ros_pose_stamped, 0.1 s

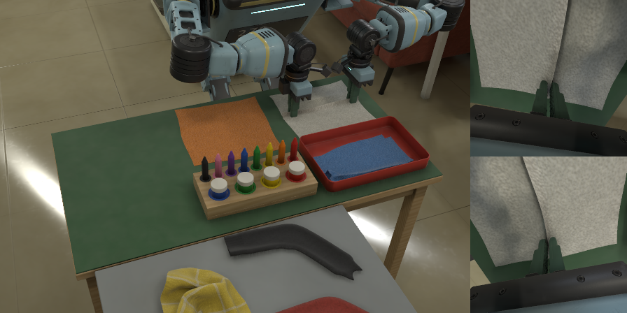R 389 -31 773, 0 0 -100, 100 -1 0, 5. L 387 166 774, 1 0 -100, -100 1 -1, 7. Base. Camera 1516 -652 1731, -69 27 -67, 36 93 1
right_pose: {position: {x: 0.3892, y: -0.0310, z: 0.7734}, orientation: {x: 0.710, y: 0.705, z: 0.002, w: 0.000}}
right_gripper: {position: 0.0052}
left_pose: {position: {x: 0.3874, y: 0.1659, z: 0.7735}, orientation: {x: -0.703, y: 0.711, z: -0.003, w: 0.003}}
left_gripper: {position: 0.0066}
base: {forward: 0.0000, left: 0.0000, turn_left: 0.000}

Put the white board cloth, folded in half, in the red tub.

right_pose: {position: {x: 0.3901, y: -0.0313, z: 0.7704}, orientation: {x: 0.710, y: 0.705, z: 0.001, w: 0.000}}
right_gripper: {position: 0.0093}
left_pose: {position: {x: 0.3875, y: 0.1659, z: 0.7705}, orientation: {x: -0.703, y: 0.711, z: 0.000, w: 0.001}}
left_gripper: {position: 0.0095}
base: {forward: 0.0000, left: -0.0002, turn_left: 0.000}
